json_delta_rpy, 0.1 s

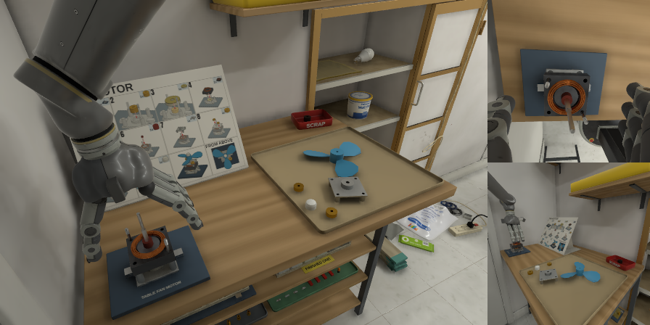R 543 491 109, 1 -10 -99, 1 -99 10, 152, tips 0 -89 177, 30 89 178, 0 88 179, -30 89 178. Base. Camera 117 463 488, 78 -32 -55, -41 -91 -5

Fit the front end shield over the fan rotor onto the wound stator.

{"arm": {"position": {"x": 0.0, "y": 0.1, "z": 9.9}, "grip": 0.89, "index": {"index_x": 0.0, "index_y": -1.9, "index_z": 0.3}}}
